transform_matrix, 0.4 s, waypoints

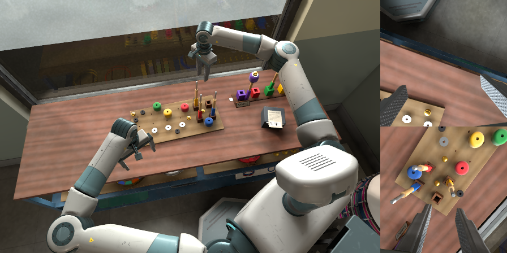R 723 -261 304, -1 0 -100, 100 1 -1, 42. L 570 235 252, 0 0 -100, 0 100 0, 128. Base. Camera 143 285 1176, 39 -30 -87, -63 -77 -1
right matrix: -0.011 1.000 -0.007 0.723 1.000 0.011 0.001 -0.261 0.001 -0.007 -1.000 0.304; gripper: 0.042
left matrix: -1.000 0.000 -0.002 0.570 0.000 1.000 0.002 0.235 0.002 0.002 -1.000 0.252; gripper: 0.128
base: 0.000 0.000 0.000

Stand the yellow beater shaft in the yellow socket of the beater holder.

right matrix: -0.011 1.000 0.000 0.737 1.000 0.011 0.004 -0.231 0.004 0.000 -1.000 0.290
left matrix: -1.000 0.000 -0.001 0.570 0.000 1.000 0.001 0.235 0.001 0.001 -1.000 0.252
